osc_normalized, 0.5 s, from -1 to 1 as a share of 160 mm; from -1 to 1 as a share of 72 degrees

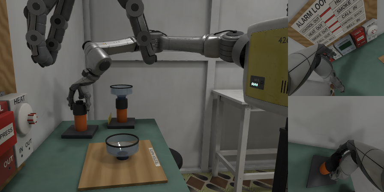R 722 -390 121, -1 -1 -100, 78 -62 0, 60, tips 13 14 134, 26 90 136, 7 90 134, -11 44 64. L 635 260 348, 0 0 -100, -100 0 0, 104, tips 9 10 133, 25 -112 135, 7 -113 135, -11 -113 131. Base. Camera 639 525 347, -21 -96 -19, -98 22 1

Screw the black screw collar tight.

[-0.002, -0.003, -0.005, 0.004, 0.002, 0.392, 0.24, 0.005, 0.072, -0.006, 0.003, -0.035, -0.003, -0.001, -0.040, -0.004, 0.000, -0.003, 0.022, 0.003, -0.006, 0.000, 0.000, 0.000, 0.000, -1.00, 0.000, 0.000, 0.000, 0.000, 0.000, 0.000, 0.000, 0.000, 0.000, 0.000, 0.000, 0.000, 0.000, 0.000, 0.000]
